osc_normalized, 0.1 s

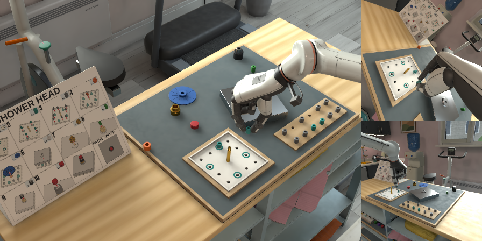R 530 95 979, -1 -2 -100, 84 55 -2, 1, tips 21 51 176, 23 81 178, 9 64 89, -15 61 80, -32 60 72. Base. Camera -119 938 2008, 54 -48 -69, -67 -75 0

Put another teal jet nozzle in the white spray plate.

[0.028, 0.135, -0.009, -0.006, -0.002, -0.045, 1.00, 0.000, 0.000, 0.000, 0.000, 0.000, 0.000, 0.000, 0.000, 0.000, 0.000, 0.000, 0.000, 0.000, 0.000, 0.000, 0.000, 0.000, 0.000]
